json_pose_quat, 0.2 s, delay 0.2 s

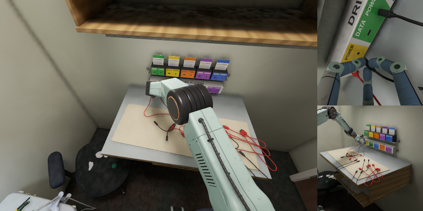R 730 310 910, 72 -6 -69, -69 2 -73, 10, tips 0 -19 146, 11 -1 143, -10 -1 143. Base. Head 8 50. Camera 46 221 1555, 64 9 -77, 14 -99 0
{"arm": {"position": [0.730, 0.310, 0.910], "rotation": [0.264, -0.634, 0.665, -0.294], "gripper": 0.010, "thumb": [0.000, -0.019, 0.146], "index": [0.011, -0.001, 0.143], "middle": [-0.010, -0.001, 0.143]}, "base": [0.000, 0.000, 0.000], "head": [0.141, 0.871]}

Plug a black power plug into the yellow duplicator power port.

{"arm": {"position": [0.736, 0.310, 0.911], "rotation": [0.261, -0.628, 0.673, -0.291], "index": [-0.009, -0.003, 0.132], "middle": [0.010, -0.003, 0.131]}}
